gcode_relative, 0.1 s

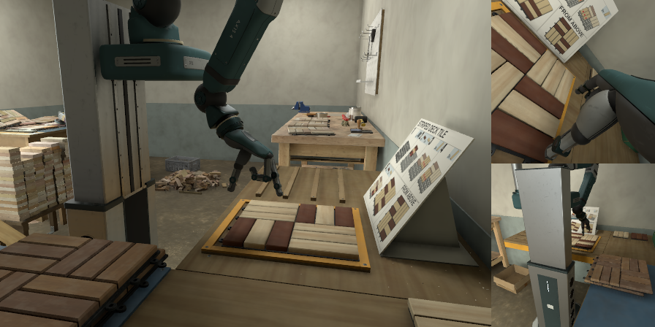R 327 -95 132, 0 -16 -99, 99 -17 3, 72, tips 15 -12 123, 15 106 124, 6 44 74. Base. Camera 483 -857 366, -22 95 -22, 97 23 0

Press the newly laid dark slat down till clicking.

M2
